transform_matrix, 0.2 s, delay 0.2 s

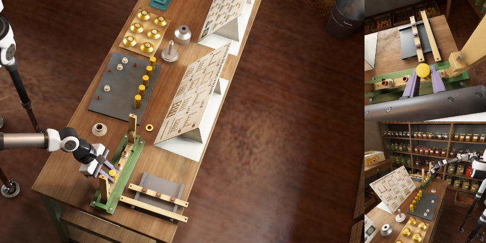R 752 -206 904, 67 -1 -74, -1 -100 0, 23. Base. Camera 1015 -739 2404, -6 49 -87, 94 32 12
matrix: 0.745 -0.009 0.667 0.752 -0.005 -1.000 -0.008 -0.206 0.667 0.003 -0.745 0.904; gripper: 0.023
base: 0.000 0.000 0.000

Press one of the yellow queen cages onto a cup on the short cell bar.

matrix: 0.748 -0.009 0.663 0.750 -0.004 -1.000 -0.009 -0.206 0.663 0.004 -0.748 0.890; gripper: 0.015
